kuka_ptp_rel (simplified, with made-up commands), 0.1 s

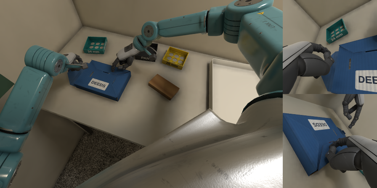R joints 82 45 -102 81 115 -31 -47, 545 -183 38, 3 7 -100, 45 89 8, 0, tips 32 78 95, 29 110 121, 5 40 64. L joints 51 7 -47 84 16 -77 36, 583 19 84, 3 -4 -100, -98 22 -3, 0, tips 33 -78 95, 29 -110 121, 5 -40 64. Torso joints 308. Base. Head -29 60. Camera 126 -33 546, 44 -25 -87, -49 -87 0

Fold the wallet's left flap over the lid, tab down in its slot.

R: PTP_REL {A1 -0.03, A2 0.00, A3 0.03, A4 -0.04, A5 0.04, A6 -0.02, A7 -0.06}
L: PTP_REL {A1 1.36, A2 -1.31, A3 1.04, A4 -3.98, A5 -0.70, A6 -0.55, A7 1.67}
